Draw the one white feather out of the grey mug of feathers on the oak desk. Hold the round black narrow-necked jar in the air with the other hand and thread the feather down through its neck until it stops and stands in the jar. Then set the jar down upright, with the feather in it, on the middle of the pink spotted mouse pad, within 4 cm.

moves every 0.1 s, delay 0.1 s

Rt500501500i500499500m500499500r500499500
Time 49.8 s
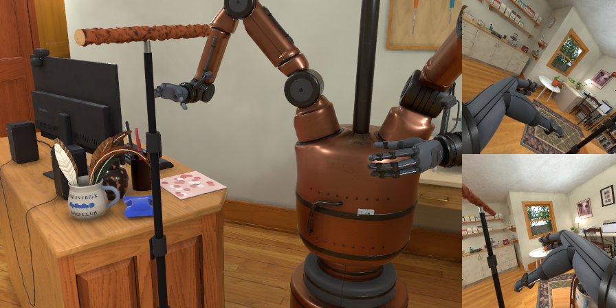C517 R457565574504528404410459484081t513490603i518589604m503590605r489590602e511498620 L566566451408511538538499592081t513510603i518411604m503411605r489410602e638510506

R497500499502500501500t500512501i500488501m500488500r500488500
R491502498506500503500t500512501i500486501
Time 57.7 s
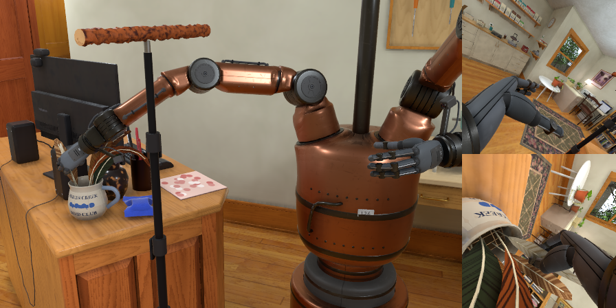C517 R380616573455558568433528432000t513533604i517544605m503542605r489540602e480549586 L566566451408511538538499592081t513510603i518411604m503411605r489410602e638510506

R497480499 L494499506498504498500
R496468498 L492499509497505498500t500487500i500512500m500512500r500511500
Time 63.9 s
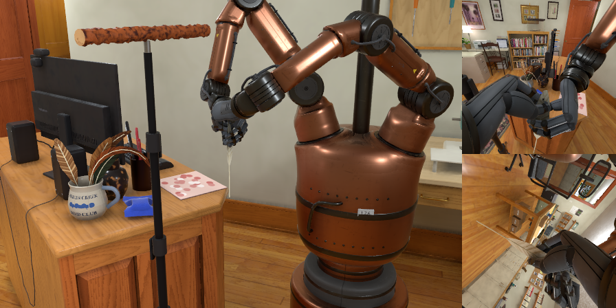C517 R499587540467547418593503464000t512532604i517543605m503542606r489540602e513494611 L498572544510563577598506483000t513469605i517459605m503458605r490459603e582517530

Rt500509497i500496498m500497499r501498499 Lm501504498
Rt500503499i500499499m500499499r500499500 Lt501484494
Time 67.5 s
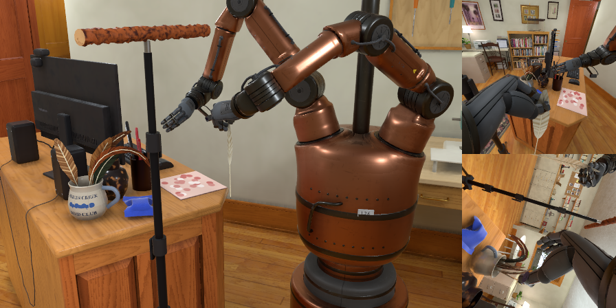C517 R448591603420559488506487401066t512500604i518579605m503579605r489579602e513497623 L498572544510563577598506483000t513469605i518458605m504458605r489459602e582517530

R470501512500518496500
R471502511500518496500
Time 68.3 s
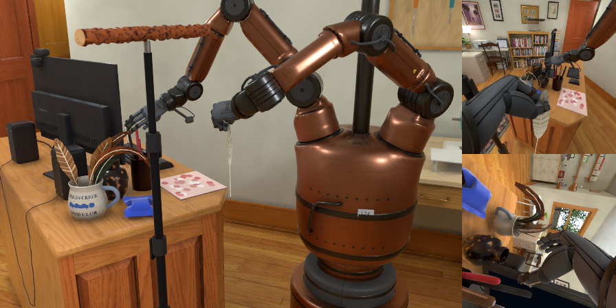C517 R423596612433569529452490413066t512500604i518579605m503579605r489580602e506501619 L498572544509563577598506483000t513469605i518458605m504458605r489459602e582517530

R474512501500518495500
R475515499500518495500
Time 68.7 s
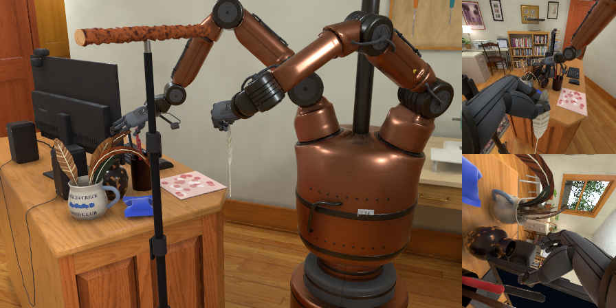C517 R413602612449574545430495429067t512500604i518579605m503579605r489580602e499507613 L498572544509563577598506483000t513469605i518458605m504458605r489459602e582517530

R479521496500516494500
R483518495500514495500
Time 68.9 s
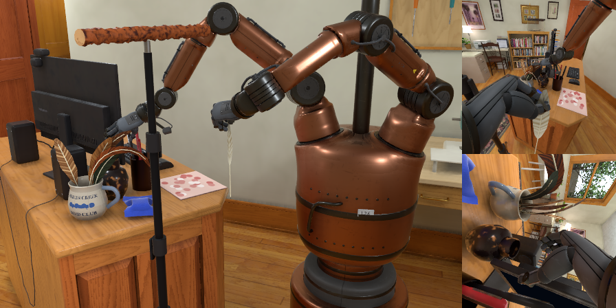C517 R408607611459576550422498438066t512500604i518579605m503579605r489580602e494512607 L498572544509563577598506483000t513469605i518458605m504458605r489459602e582517530

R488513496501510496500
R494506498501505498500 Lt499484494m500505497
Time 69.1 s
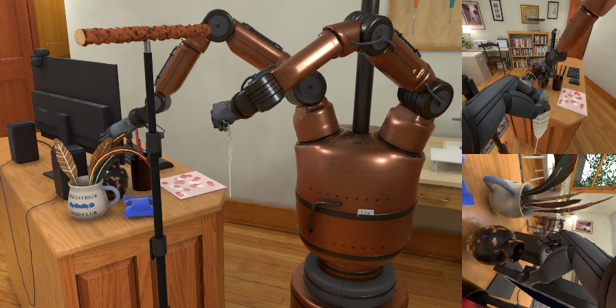C517 R406610610465577554417501444067t512500604i518579605m503579605r489580602e492515601 L498572544510563577598506483000t513469605i518458605m504458605r489459602e582517530

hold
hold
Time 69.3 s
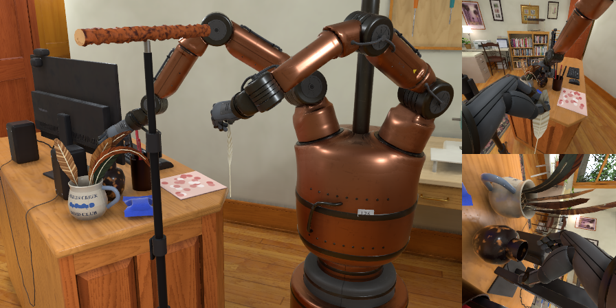C517 R405611610466577554416502445066t512500604i518579605m503579605r489580602e491516600 L498572544510563577598506483000t513469605i518458605m503458605r489460602e582517530

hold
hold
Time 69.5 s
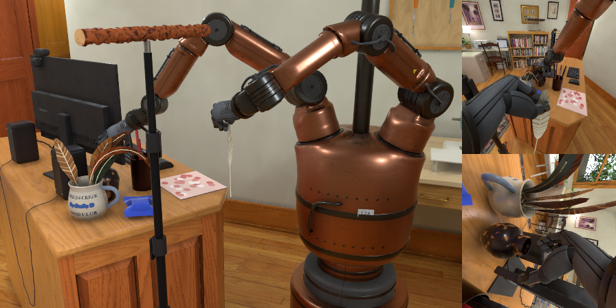C517 R405611610466577554416502445066t512500604i518579605m503579605r489580602e491516600 L498572544510563577598506483000t513469605i518458605m503458605r489460602e582517530

hold
R495499497498500500500
R488500495496498501500
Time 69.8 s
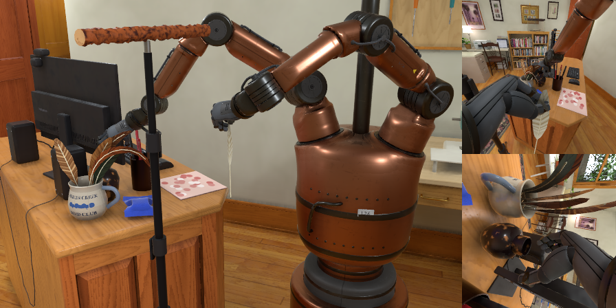C517 R404611610466578553416501445067t512500604i518579605m503579605r489580602e491516600 L498572544510563577598506483000t513469605i518458605m503458605r489460602e582517530

R481502495497493501500
R479505498499489500500
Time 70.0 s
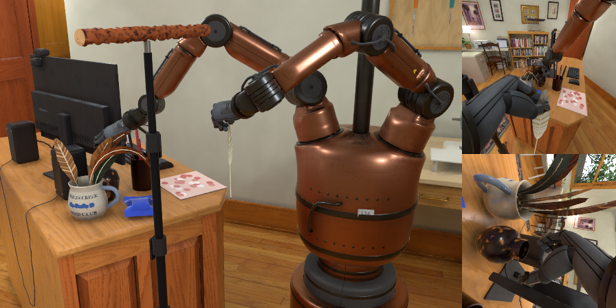C517 R400611608463579550419499441066t512500604i518579605m503579605r489580602e489518603 L498572544510563577598506483000t513469605i518458605m503458605r489460602e582517530

R484508501503486500500
R492511502505484501500
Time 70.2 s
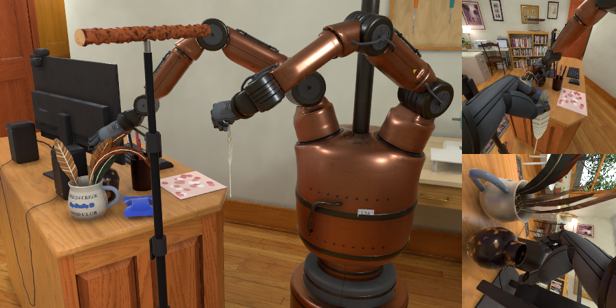C517 R396613608459578547425501434066t512500604i518579605m503579605r489580602e488522608 L498572544510563577598506483000t513469605i518458605m503458605r489460602e582517530

R500513502504485502500
R504516502503489502500
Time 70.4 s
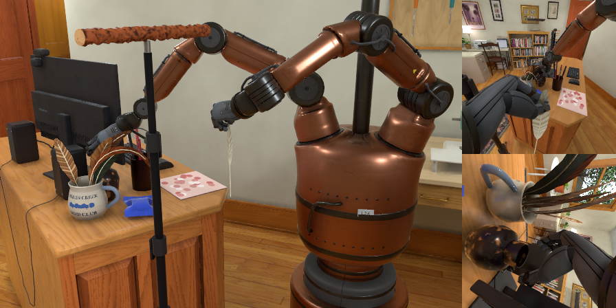C517 R396616608452576545433502425066t512500604i518579605m503579605r489580602e487525614 L498572544510563577598506483000t513469605i518458605m503458605r489460602e582517530

R503518501501494501500e496514517
R499520500500497500500
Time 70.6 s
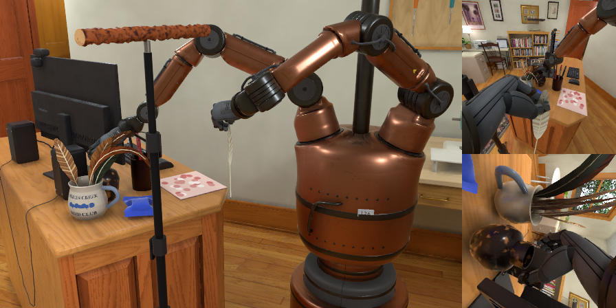C517 R397620609450575543437503422066t512500604i518579605m503579605r489580602e486528618 L498572544510563577598506483000t513469605i518458605m503458605r489460602e582517530

R497517501
R498513500
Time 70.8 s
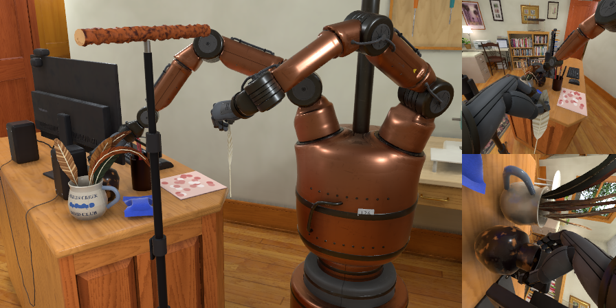C517 R396624609449575543438503422066t512500604i518579605m503579605r489580602e485531619 L498572544510563577598506483000t513469605i518458605m503458605r489460602e582517530

hold
hold
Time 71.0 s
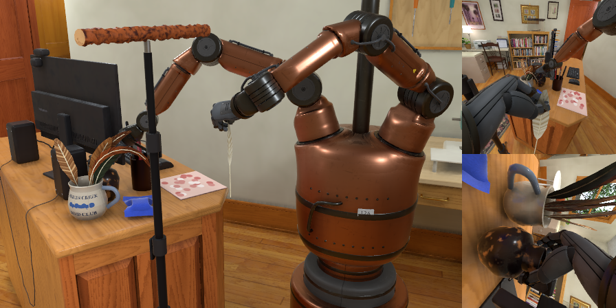C517 R395625609449575543438503422066t512500604i518579605m503579605r489580602e484532619 L498572544510563577598506483000t513469605i518458605m503458605r489460602e582517530

R501500501
hold
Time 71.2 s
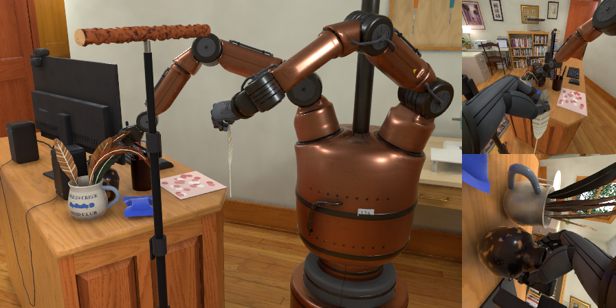C517 R395625609449575543438503422066t512500604i518579605m503579605r489580602e484532619 L498572544510563577598506483000t513469605i518458605m503458605r489460602e582517530

R500500500t500506500i500494500m500495500r500496500
hold
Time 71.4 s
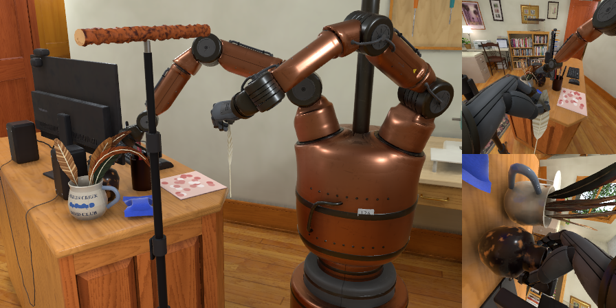C517 R395625609449575543438503422064t512501604i518577605m503577605r489579602e484532619 L498572544510563577598506483000t513469605i518458605m503458605r489460602e582517530

Rt500506500i500494500m500495500r500496500
Rt500505500i500494500m500495500r500496500
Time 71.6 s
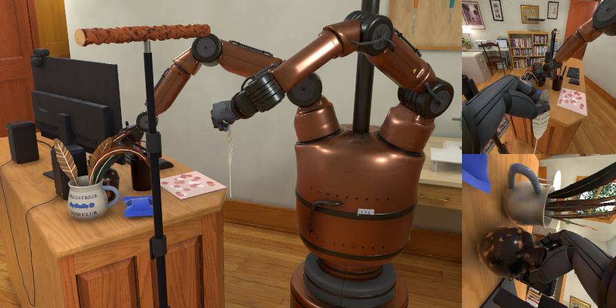C517 R395625609449575543438503422056t513505604i518573605m503574605r489576602e484532619 L498572544510563577598506483000t513469605i518458605m503458605r489460602e582517530

Rt500505500i500494500m500495500r500496500
Rt500505500i500494500m500495500r500496500
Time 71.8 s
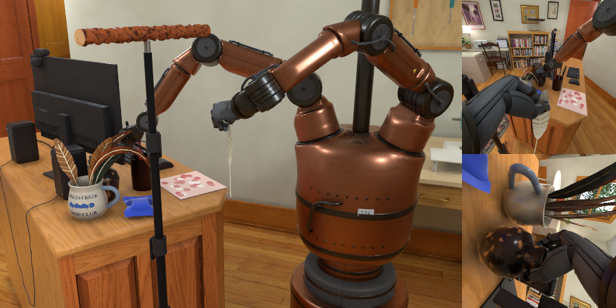C517 R395625609449575543438503422050t513508604i518570605m503570605r489573602e484532619 L498572544510563577598506483000t513469605i518458605m503458605r489460602e582517530

Rt500505500i500500501m500495500r500495500
Rt500499500i500501500m500495500r500495500
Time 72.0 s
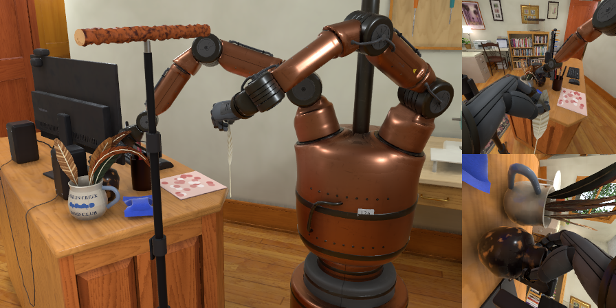C517 R395625609449575543438503422047t513509604i518569605m503568605r489570602e484532619 L498572544510563577598506483000t513469605i518458605m503458605r489460602e582517530

Rt500506500i500495500m500499500r500493500
Rt501522497i500487498m501495499
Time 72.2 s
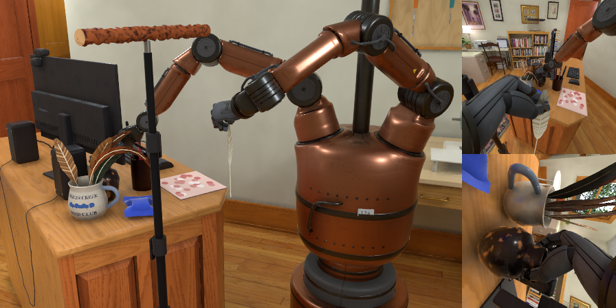C517 R395625609449575543438503422047t513509604i518569605m503568605r489567602e484532619 L498572544510563577598506483000t513469605i518458605m503458605r489460602e582517530

Rt503536490i499480496m501491497
Rt503538488i499478495m500489497r500494499
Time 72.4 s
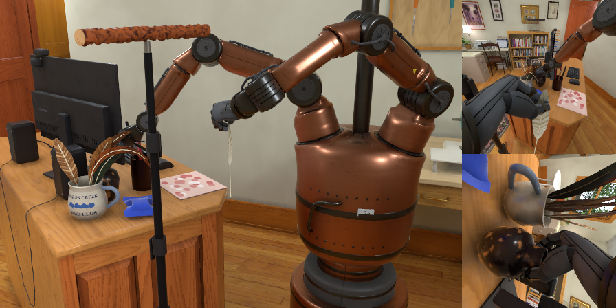C517 R395625609449575543438503422043t513512605i517568605m503568605r489565602e484532619 L498572544510563577598506483000t513469605i518458605m503458605r489460602e582517530

Rt503538487i499476495m500487497
Rr501493499
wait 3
R501499500 L500498502500501500500
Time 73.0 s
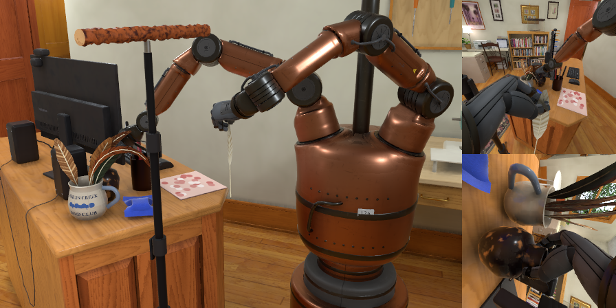C517 R395625609449575543438503422043t513512605i517568605m503568605r489564603e484532619 L498572544510563577598506483000t513469605i518458605m503458605r489460602e582517530

R502498499 L500496505501502500500
R505496498 L499495506501502500500
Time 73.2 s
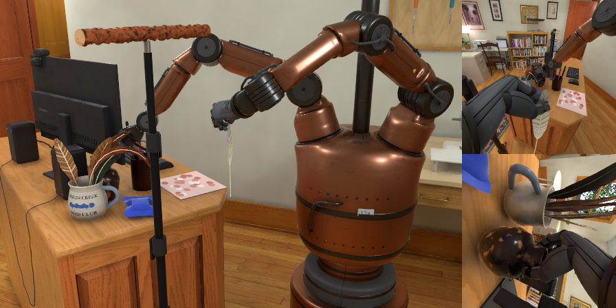C517 R396625609449575543438503422043t513512605i517568605m503567605r490564603e484532619 L498571545511563577598506482000t513469605i518458605m503458605r489460602e581517531

R509495497 L499495506501502500500t500483494m501505498r500501500
R514493495 L500495506501503499500
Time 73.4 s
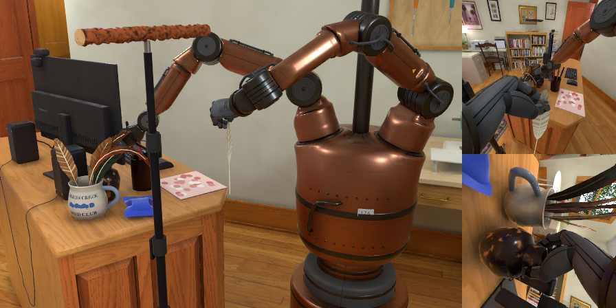C517 R398625608449575543438503422043t514512605i517568605m503567605r490564603e485530619 L497570547512562577598506480000t513469605i518458605m503458605r489460602e581517531

R518493493 L501495506
R521492492 L500493507500503500500
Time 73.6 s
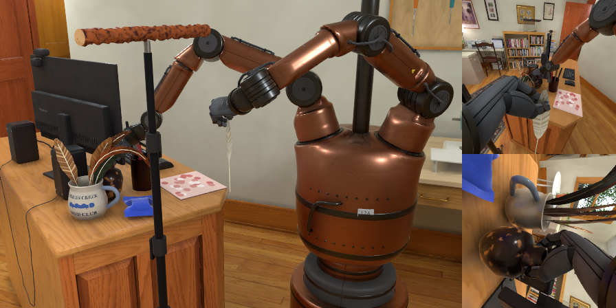C517 R401623607449575543438503422043t514512605i517568605m503567605r490564603e486527617 L497569548514562577598505479000t513469605i518458606m503458605r489459603e580517532

R522492493500499500500 L500491510501504500500
R522491496501497501500 L500490512501504500500
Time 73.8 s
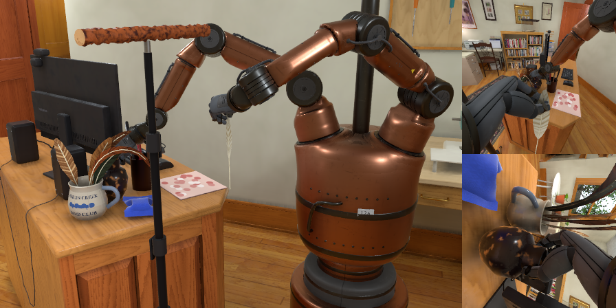C517 R406622605449575542439503421043t514512605i517568605m503567605r490564603e488523617 L497567550516561577597505476000t513469605i518458606m503458605r489459603e580517533

R524490500501494501500 L500490511501504500500
R528488502501491501500 L500490511501504500500
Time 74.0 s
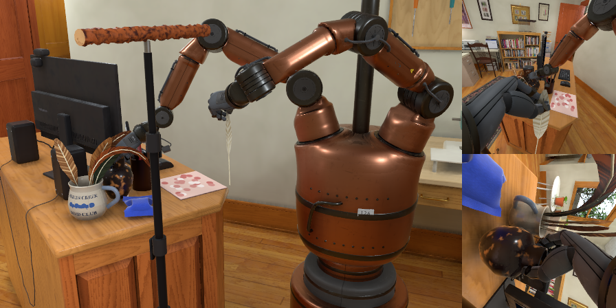C517 R411620605446574541442503419043t514512605i517568605m503567605r490564603e490520618 L497565552518561577596505473000t513469605i518458606m503458605r489459603e579517534

R531487503501489501500 L500490512501504500500
R534486503501487501500 L501489512501504501500
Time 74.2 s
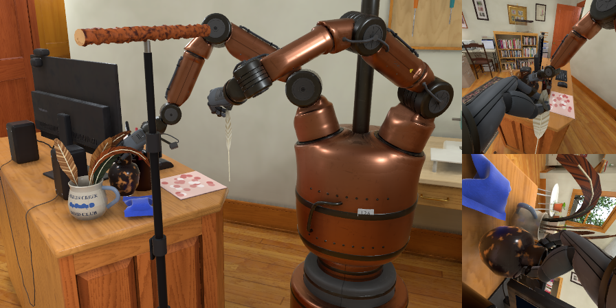C517 R418617605443573537449503414043t514512605i517568605m503567605r490564603e494516621 L497563555521560577595505470000t513469605i518458606m503458605r489459603e579517535

R536486503501485501500t500538487e521481519 L502489511501503501500
R539485503501484500500 L502489510501502501500
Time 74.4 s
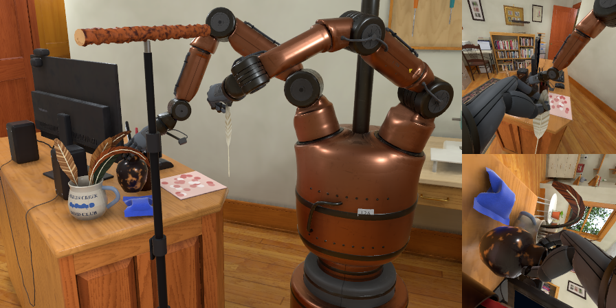C517 R425614606438572531458503409043t514512605i517568605m503567605r490564603e498512625 L497561557522560577594506468000t513469605i518458606m503458605r489459603e579516536

R541485502501483500500 L502490511501502501500
R541486500500482500500 L501489511501503501500
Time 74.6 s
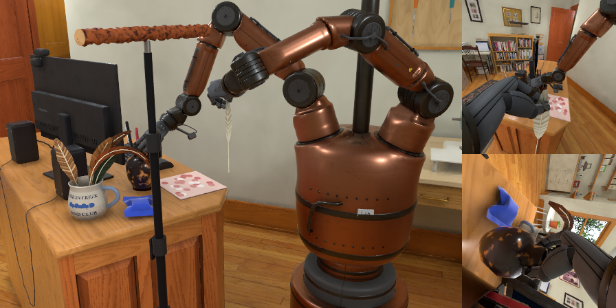C517 R434611606434572524470504405043t514512605i517568605m503567605r490564603e503507628 L498559560523560577594507466000t513469605i518458606m503458605r489459603e579515537

R541489500499482499500 L501489511501503501500
R539491499499482499500 L502490511501502501500
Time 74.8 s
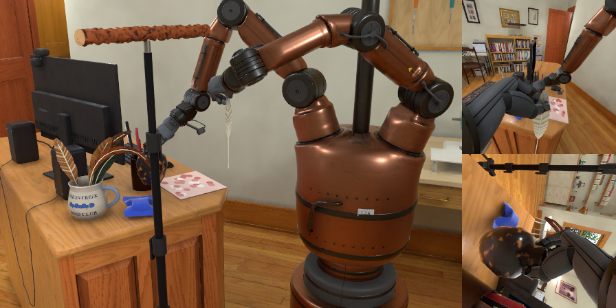C517 R442609606432572514483504401043t514512605i517568605m503567605r490564603e507503629 L498557562525559577593508464000t513469605i518458606m503458605r489459603e579515538

R538493499499482499500 L503490511501501501500e504494501
R537495499499482498500 L503490511501502501500e503496501
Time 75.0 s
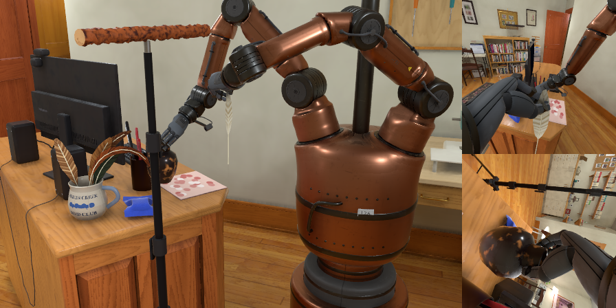C517 R451607605431572504497503400043t514512605i517568605m503567605r490564603e510501629 L498554564525559577593509463000t513469605i518458606m503458605r489459603e580513538

R536497500499482498500 L503490510e502496502
R534499500498482499500 L502489511501502501500e502495504
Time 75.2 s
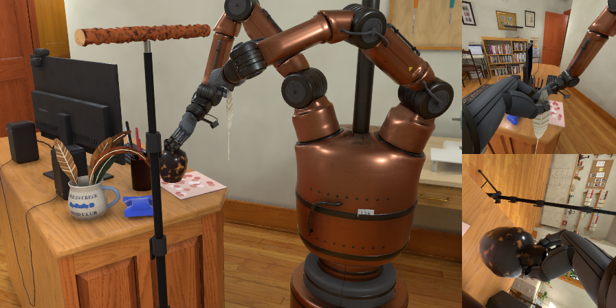C517 R459607605432573495510502401043t514512605i517568605m503567605r490564603e512500629 L499552567526559577592510462000t513469605i518458606m503458605r489459603e580513539

R534501500498482499500 L502489512502502501500
R533502499499482499500 L503491512502502500500
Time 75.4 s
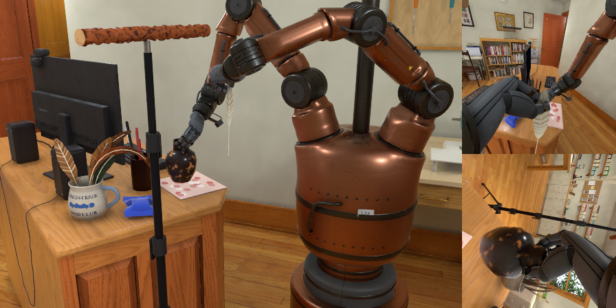C517 R466607604434573484523500403043t514512605i517568605m503567605r490564603e513499630 L499550569526558577591511461000t513469605i518458606m503458605r489459603e581512540

R532503499499482499500t499538487 L503492511502502500500
R531503497499482500500 L503491511502502500500
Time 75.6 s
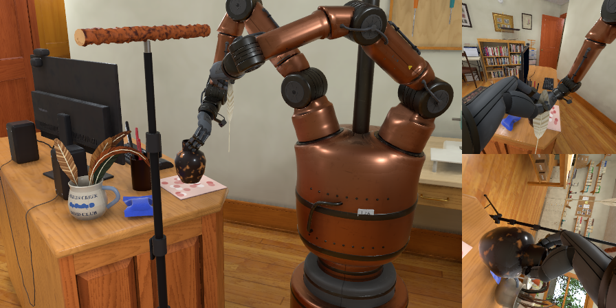C517 R473608604437574475536500407043t513512605i517568605m503567605r490564603e513500631 L500548572528557578591511459000t513469605i518458606m503458605r489459603e581511540

R531503495500482500500 L503491512502502500500
R530502492500482501500 L503491512502502500500
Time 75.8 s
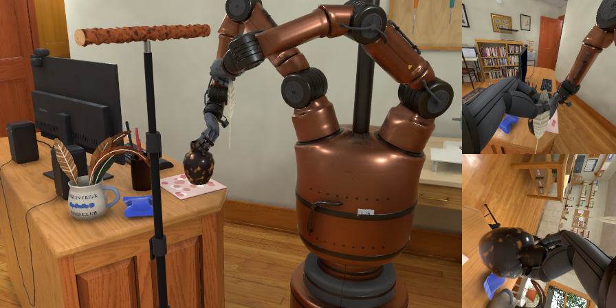C517 R480608602441573467549499413043t512512605i517567605m503567605r490564603e513500631 L501546574529555578590512458000t513469605i518458606m503458605r489459603e581510541

R529501490500482501500 L503491511502502500500
R529499486501482501500 L503493509502502499500
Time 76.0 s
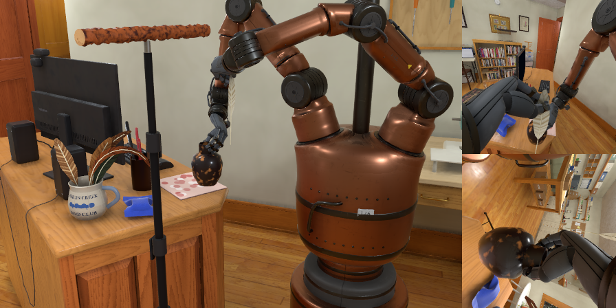C517 R486609600445573459560500420043t512512605i517567605m503567605r490564603e513500631 L501544577530554578589513457000t513469605i518458606m503458605r489459603e581509542

R528498482501482501500 L502495507
R527496478501482501500 L502496506501501499500
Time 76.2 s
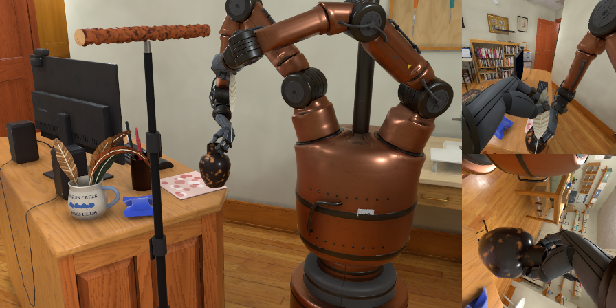C517 R493609596451573452571501429043t512512605i517567605m503567605r490564603e513499630 L502543578532553579589512456000t513469605i518458606m503458605r489459603e581509543

R525495475502483502500 L502496506502501500500
R520495477501486502500 L501496506502502500500
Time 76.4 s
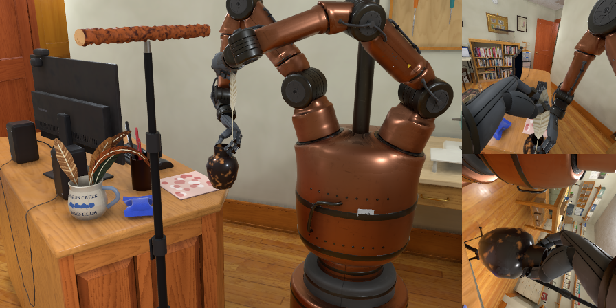C517 R498608591456573447579503439043t512512605i517567605m503567605r490564603e514497627 L502543580532552579589512455000t513469605i518458606m503458605r489459603e581509543

R515496482501490501500 L501496505
R508497491500494500500 L501498504501501499500
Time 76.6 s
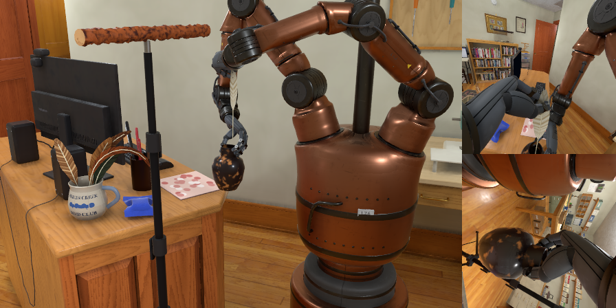C517 R502607586460573444584505445043t512512605i517567605m503567605r490564603e514496625 L502542581533551579588513454000t513469605i518458606m503458605r489459603e581509544

hold
L500500501500500500500
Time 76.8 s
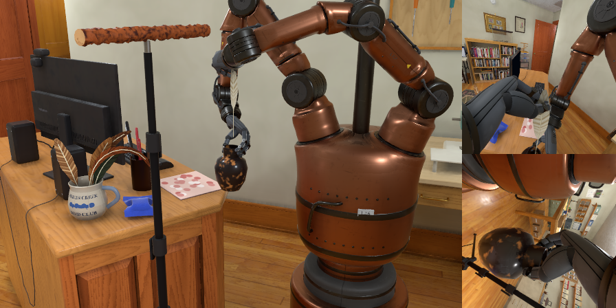C517 R502607586461573443585504447043t512512605i517567605m503567605r490564603e514496625 L502542581534551579588512454000t513469605i518458606m503458605r489459603e581509544

hold
Rt502538487i500477495
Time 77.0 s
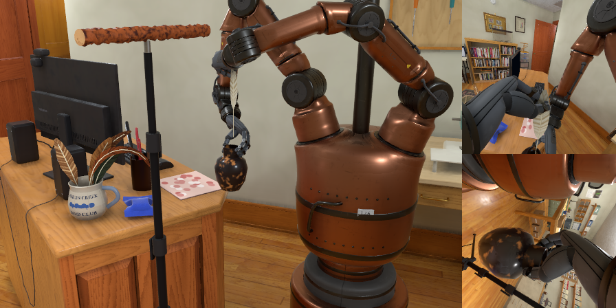C517 R502607586461573443585504447043t512512605i517567605m503567605r490564603e514496625 L502542581534551579588512454000t513469605i518458606m503458605r489459603e581509544

L500504500
L498510501
